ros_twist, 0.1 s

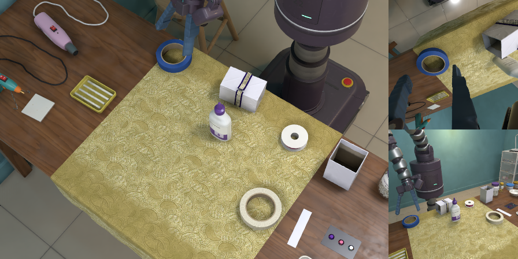R 432 -208 92, 39 9 -92, 18 97 17, 116. Camera 1160 486 1448, -34 -33 -88, -61 79 -6

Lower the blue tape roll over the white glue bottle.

twist: {linear: {x: 0.012, y: 0.001, z: -0.097}, angular: {x: -0.03, y: -0.06, z: 0.01}}
gripper: {position: 0.116}
